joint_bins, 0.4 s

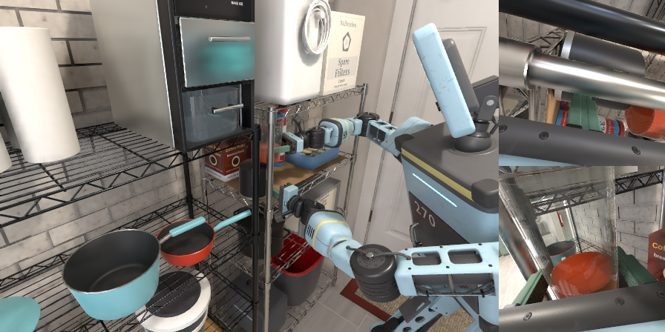R joints 62 92 -42 127 2 -17 -90, 533 -367 314, 95 31 -3, 31 -95 1, 87. L joints 86 -15 -92 66 -35 -30 13, 526 -326 151, 60 -80 2, 0 2 100, 0. Torso joints 453. Camera 635 602 663, -3 -91 -41, -100 4 0

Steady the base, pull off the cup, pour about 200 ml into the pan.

199 149 54 153 23 162 234 191 128 128 128 128 128 128 128 0 128
